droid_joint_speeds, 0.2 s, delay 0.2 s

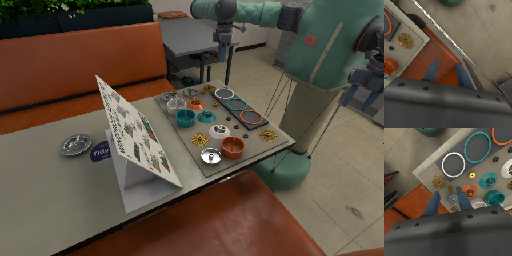R joints 88 58 -76 128 97 -101 101, 591 -229 969, 0 0 -100, 50 87 0, 40. L joints 63 69 -43 137 99 -111 90, 509 334 986, 0 0 -100, -41 91 0, 41. Torso joints 643. Base. Camera 1242 450 1351, -43 -60 -68, -82 57 1

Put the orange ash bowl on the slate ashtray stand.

[-0.02, -0.05, -0.03, -0.14, -0.07, 0.01, -0.09, 0.64, 0.23, -0.08, -0.33, -0.10, -0.07, 0.08, -0.01, 0.63, -0.003, 0.000, 0.000, 0.00]
